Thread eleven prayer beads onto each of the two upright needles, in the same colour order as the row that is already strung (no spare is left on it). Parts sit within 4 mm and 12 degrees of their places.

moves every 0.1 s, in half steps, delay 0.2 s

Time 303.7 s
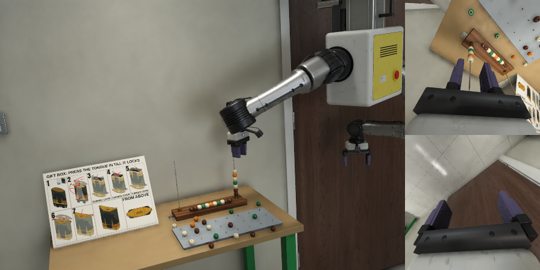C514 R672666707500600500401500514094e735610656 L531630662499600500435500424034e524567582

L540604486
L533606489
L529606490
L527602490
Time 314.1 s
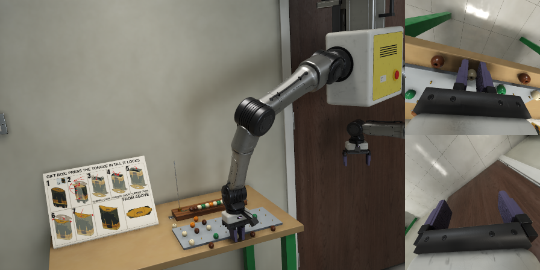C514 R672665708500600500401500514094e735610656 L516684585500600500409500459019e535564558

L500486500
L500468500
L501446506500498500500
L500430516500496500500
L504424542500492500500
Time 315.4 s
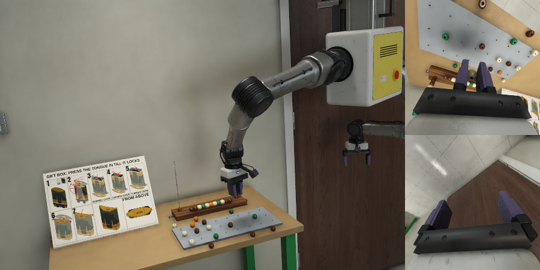C514 R672665708500600500401500514094e735610656 L519646614500600500418500443019e534547554

L509430584500486500500
L511432583500486500500
L511434585500486498500
L509434586500486498500
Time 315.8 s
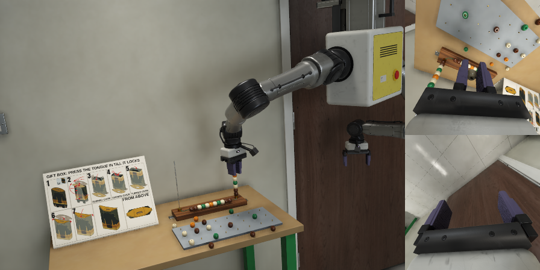C514 R672665708500600500401500514094e735610656 L521631632499600500424499435019e531550559

L509436588500486500500e474524555
L512440589500486500500
L510446592500488500500
L511466587500490500500
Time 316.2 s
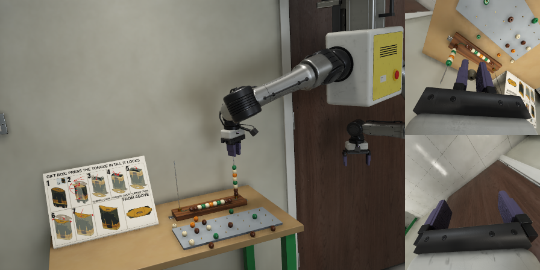C514 R672665708500600500401500514094e735610656 L522618650500600500431500427019e525556570

L510488579
L506510556
L503520530
L502516510
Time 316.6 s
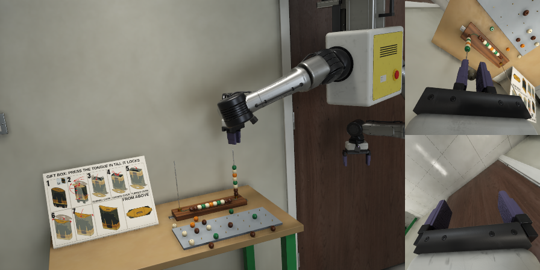C514 R672665708500600500401500514094e735610655 L524615667500600500434500424019e522563585

hold
hold
hold
L500514500
L500526500
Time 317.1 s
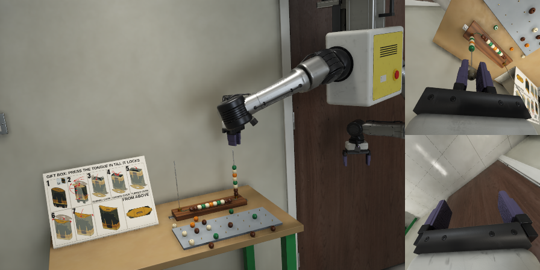C514 R672665708500600500401500514094e735610656 L524616668500600500434500424019e522564586

L502528500
L500524500
L498526500
L500528500
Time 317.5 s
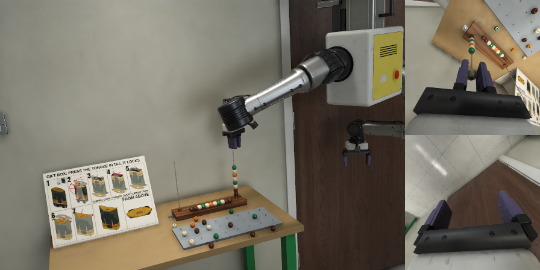C514 R672665708500600500401500514094e735610656 L524621668500600500434500425019e522566587

L502530500
L500530500
L500520500
L500508500
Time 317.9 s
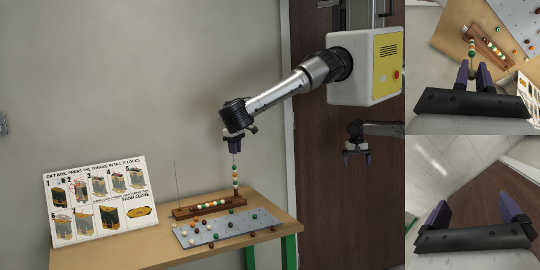C514 R672665708500600500401500514094e735610656 L524627668500600500434500425019e523569587

hold
hold
L500498500500498500510
L500498500500498500508
hold
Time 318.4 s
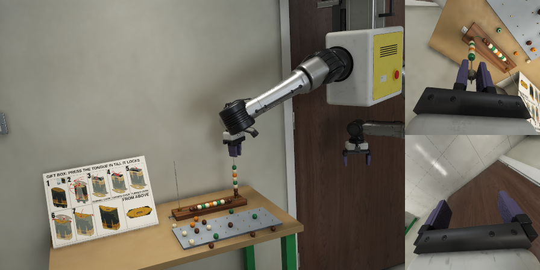C514 R672665708500600500401500514094e735610656 L524629668500600500434500424019e523569587

hold
hold
hold
L502500500500500500507
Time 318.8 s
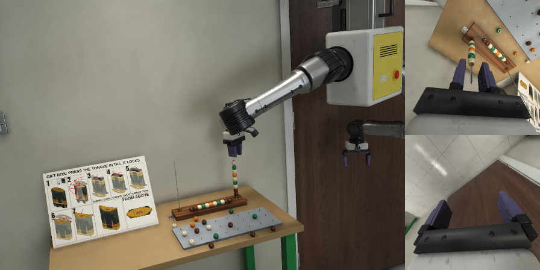C514 R672665708500600500401500514094e735610656 L524628668500600500435500424027e523569587

L511500490
L523498478
L541498461500502500500
L551502448500504500500
L548520430500508500500
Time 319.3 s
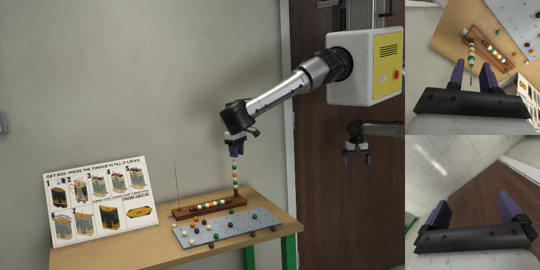C514 R672665708500600500401500514094e735610656 L529628664500600500435500424034e524568583

L540538415500514500500e516472433
L531550408500516500500e518468433
L526554407500518498500
L524554407500518498500
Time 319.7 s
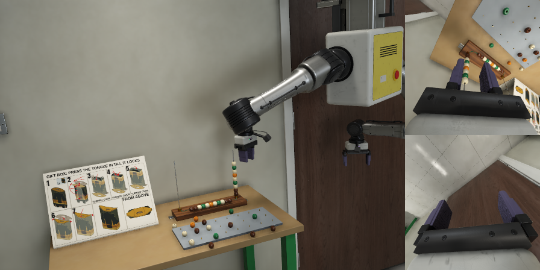C514 R672665708500600500401500514094e735610656 L537633650499600500429499429034e528563570

L523554410500518500500
L522556408500518500500
L523558410500518500500
L521558410500516500500
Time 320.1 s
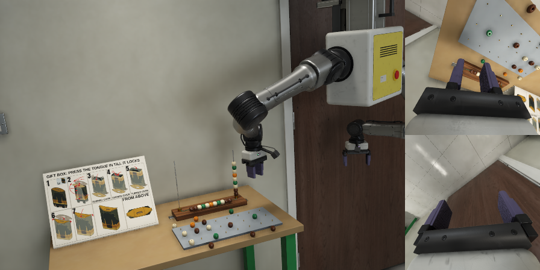C514 R672665708500600500401500514094e735610656 L543645630500600500421500439034e532557559

L521560412500516500500
L519562412500518500500
L520564416500518500500
L517562427500514500500
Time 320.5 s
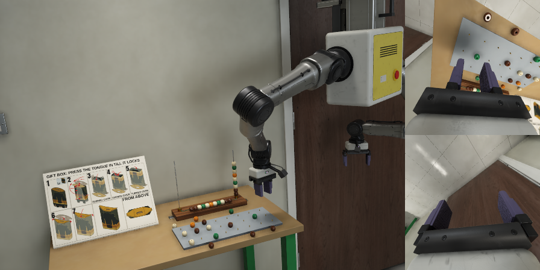C514 R672665708500600500401500514094e735610656 L548660609500600500413500451034e536554554

L515558441500512500500
L511548464
L505536481
L501520494
